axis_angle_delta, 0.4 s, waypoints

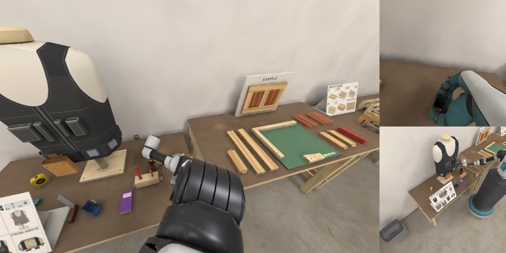R 472 -620 83, 40 8 -91, 20 -98 0, 31, tips 15 23 124, 24 69 125, 6 70 125, -10 40 60, -21 40 55. Base. Head -75 39. Camera 17 -89 802, 19 -75 -63, -97 -26 1

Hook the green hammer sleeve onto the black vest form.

position: 0.6 1.7 1.9; rotation: -0.03 0.14 0.99 11.5; gripper: 1.7; thumb: 0.3 2.8 -0.9; index: -0.2 -1.6 -0.4; middle: 0.0 -1.4 -0.5; ring: 0.0 0.1 -0.3; little: 0.0 0.0 -0.2
base: 0.0 0.0 0.0
